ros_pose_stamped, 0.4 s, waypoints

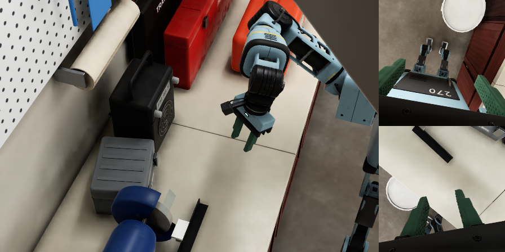R 355 -512 310, 13 -19 -97, -58 -81 8, 42. L 299 -12 369, 0 0 -100, 0 -100 0, 110. Camera 1367 -293 1533, -62 -22 -75, -33 94 -1
right_pose: {position: {x: 0.3547, y: -0.5119, z: 0.3099}, orientation: {x: 0.947, y: -0.301, z: 0.093, w: 0.070}}
right_gripper: {position: 0.0422}
left_pose: {position: {x: 0.2990, y: -0.0123, z: 0.3692}, orientation: {x: 1.000, y: 0.000, z: 0.000, w: 0.001}}
left_gripper: {position: 0.1100}

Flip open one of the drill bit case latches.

right_pose: {position: {x: 0.4064, y: -0.6382, z: 0.2248}, orientation: {x: 0.843, y: -0.501, z: 0.156, w: 0.122}}
left_pose: {position: {x: 0.2992, y: -0.0119, z: 0.3692}, orientation: {x: 1.000, y: 0.000, z: 0.000, w: 0.001}}
